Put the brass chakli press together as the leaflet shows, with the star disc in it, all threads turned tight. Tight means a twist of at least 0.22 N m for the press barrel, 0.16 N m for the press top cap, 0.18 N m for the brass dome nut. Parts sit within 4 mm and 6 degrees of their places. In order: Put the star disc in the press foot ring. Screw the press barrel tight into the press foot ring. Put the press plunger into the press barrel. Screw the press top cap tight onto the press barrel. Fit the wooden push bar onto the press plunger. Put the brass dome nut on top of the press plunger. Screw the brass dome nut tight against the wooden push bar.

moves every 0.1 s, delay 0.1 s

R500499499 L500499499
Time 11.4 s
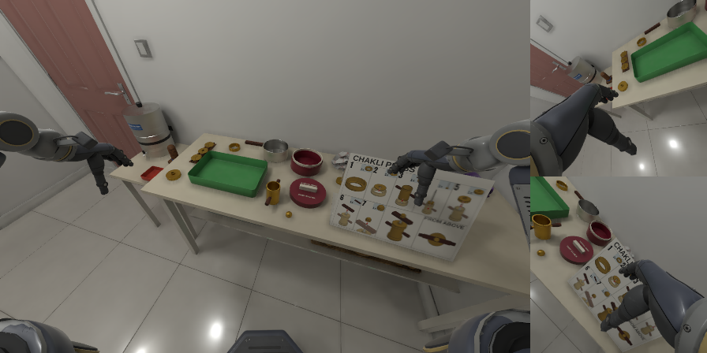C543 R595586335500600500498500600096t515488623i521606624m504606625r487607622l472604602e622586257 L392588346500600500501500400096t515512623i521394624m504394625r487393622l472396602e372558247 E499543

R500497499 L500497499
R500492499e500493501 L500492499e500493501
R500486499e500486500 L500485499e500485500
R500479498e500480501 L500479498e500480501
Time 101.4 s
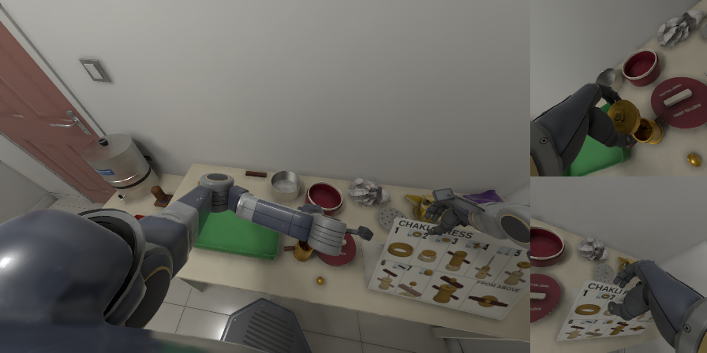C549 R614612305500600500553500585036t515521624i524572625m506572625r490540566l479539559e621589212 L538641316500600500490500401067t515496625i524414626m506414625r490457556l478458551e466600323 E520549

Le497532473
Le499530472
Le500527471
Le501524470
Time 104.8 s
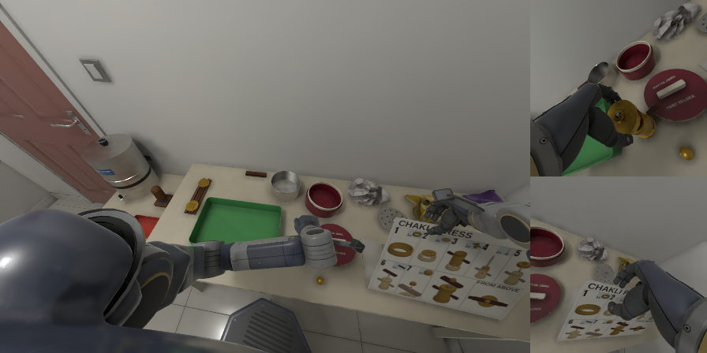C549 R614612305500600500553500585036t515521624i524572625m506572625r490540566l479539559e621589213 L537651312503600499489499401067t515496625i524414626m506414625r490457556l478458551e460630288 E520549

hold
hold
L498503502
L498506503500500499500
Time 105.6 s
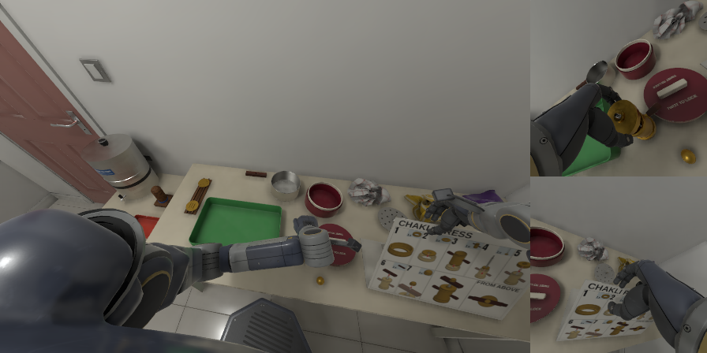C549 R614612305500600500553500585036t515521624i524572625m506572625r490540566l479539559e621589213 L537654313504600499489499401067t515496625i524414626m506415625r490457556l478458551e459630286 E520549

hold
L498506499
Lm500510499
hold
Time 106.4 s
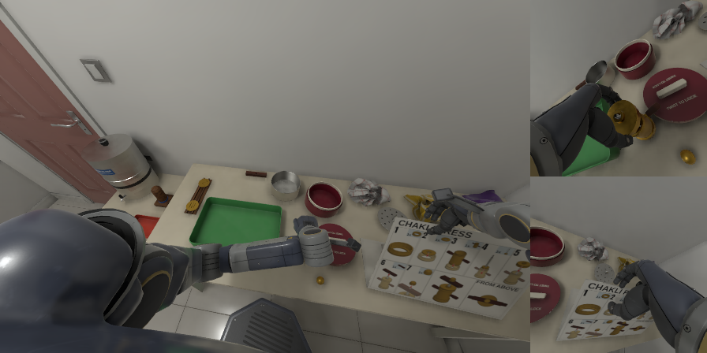C549 R614612306500600500553500585036t515521624i524572625m506572625r490540566l479539559e621589213 L538654314504600498489499401067t514497625i524415626m506415625r490457556l478458551e459630287 E520549

hold
hold
hold
L499499498
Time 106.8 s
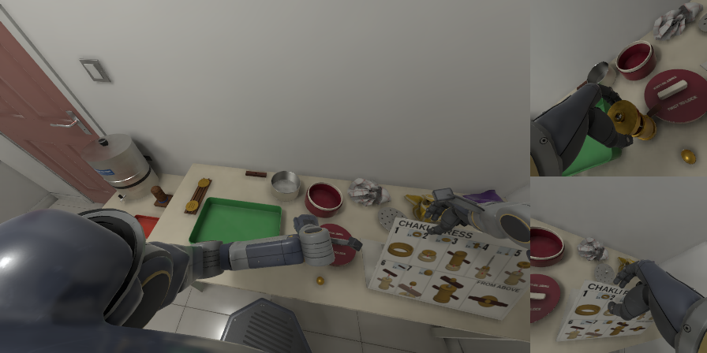C549 R614612306500600500553500585036t515521624i524572625m506572625r490540566l479539559e621589213 L537652313504600499489499401067t514497625i524415626m506415625r490457556l478458551e459630288 E520549

L500501497
L500504497
L499506498
L499506499
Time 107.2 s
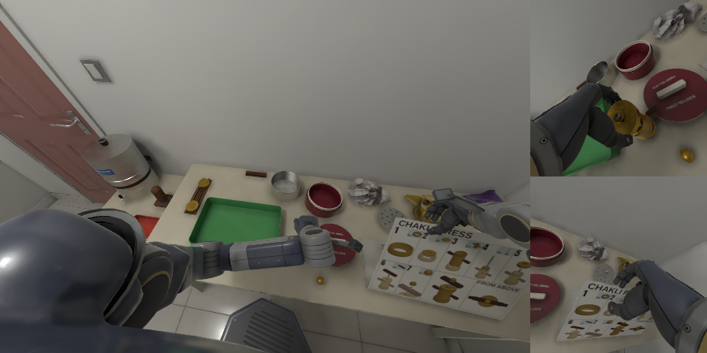C549 R614612306500600500553500585036t515521624i524572625m506572625r490540566l479539559e621589213 L538653312504600498489499401067t514497625i524415626m506415625r490457556l478458551e459630287 E520549

L499506500
L498504500
hold
L499499499t502477499
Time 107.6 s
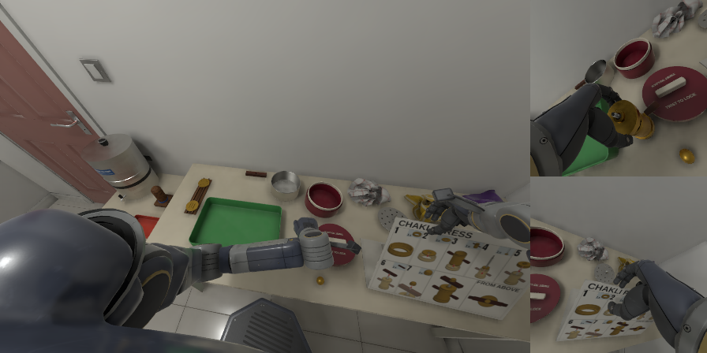C549 R614612306500600500553500585036t515521624i524572625m506572625r490540566l479539559e621589213 L538656313504600499489499401067t514497625i524415626m506415625r490457556l478458551e458631286 E520549

hold
Lt503472498i499512499m500513498
L499502500t503458493i499520498m500520496l501501501
L499505499t503455492i499521497m500521495
L499507499t503455491i498522497m500522495
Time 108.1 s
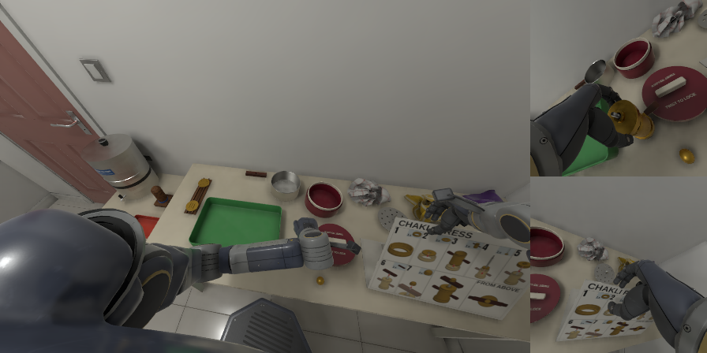C549 R614612306500600500553500585036t515521624i524572625m506572625r490540566l479539559e621589213 L538657313504600498489499401066t515496625i524415626m506415625r490457556l478458551e458631286 E520549

L499507499t503455491m499522495
L498506499501500500500
L498506499
L499507499
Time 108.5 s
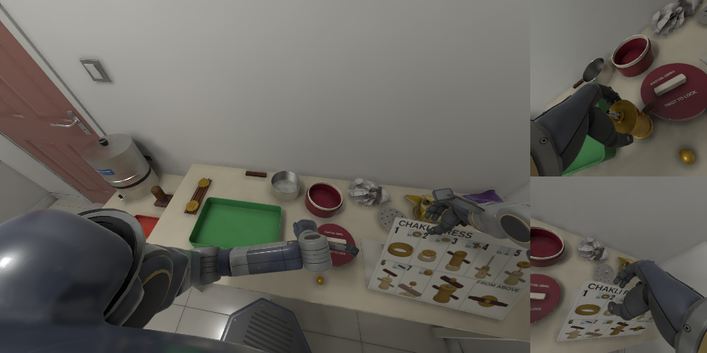C549 R614612306500600500553500585036t515521624i524572625m506572625r490540566l479539559e621589213 L538660312504600499489499401066t515496625i524415626m505415625r490457556l478459551e457631284 E520549

L499507500500504500500
L499506500499521500500
L499503500499538500500e474507471
L499502499500546500500
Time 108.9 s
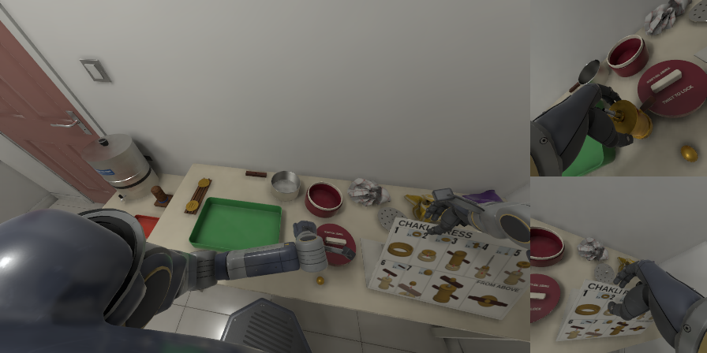C549 R614612306500600500553500585036t515521624i524572625m506572625r490540566l479539559e621589213 L538662313503600498476499403066t515496625i523415625m505416625r490457556l478459551e454633280 E520549

L499502499500547500500e484503478
L500502499499548500500
L499502499499550500500
L499502499499551500500
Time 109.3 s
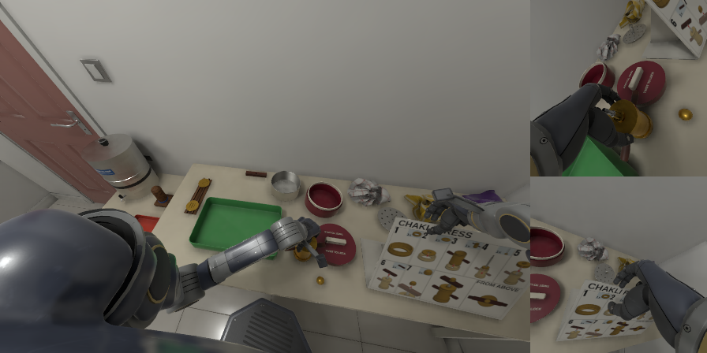C549 R614612306500600500553500585036t515521624i524572625m506572625r490540566l479539559e621589213 L538663313501600497419499441066t516496625i523415625m505416625r490457556l478459551e446634273 E520549

L498502498499551500500t501455491l500499499
L497502498499552501500
L497502499499552501500
L497502499499551501500
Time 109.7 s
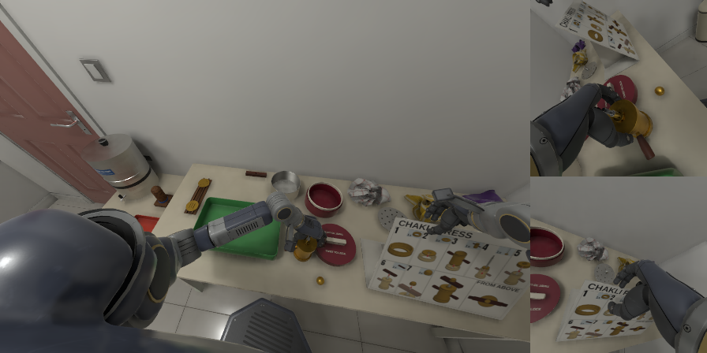C549 R614612306500600500553500585036t515521624i524572625m506572625r490540566l479539559e621589213 L538663312499600497401499513066t515495625i523414625m505415625r490457556l478458551e441624297 E520549

L497502499500551500500
L497502499500552500500
L497502500500552501500
L497501500500551501500e549470522
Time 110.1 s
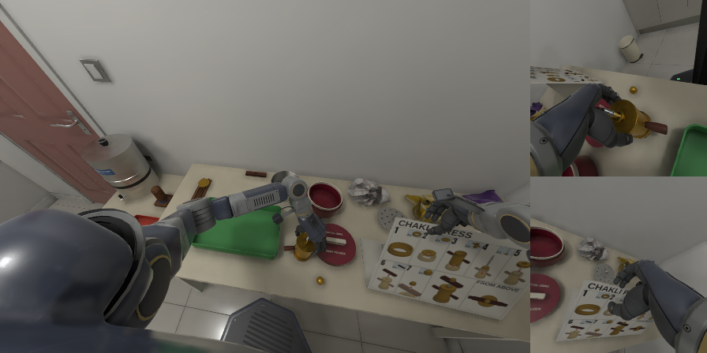C549 R614612306500600500553500585036t515521624i524572625m506572625r490540566l479539559e621589213 L538663312497600498438500578066t514495625i523414625m505415625r490457556l478458550e453612314 E520549

L497501500500551501500
L497501500501551501500
L497501501501551500500
L497501501500536500500
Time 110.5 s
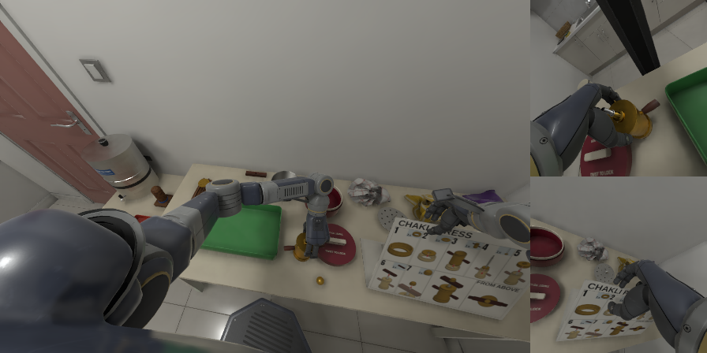C549 R614612306500600500553500585036t515521624i524572625m506572625r490540566l479539559e621589213 L538663311497600500509500600066t514495625i523414625m505415625r490457556l478458550e473601320 E520549

L498501501501516501500
hold
hold
L497499501499500498500t502460493i499521497m501521496
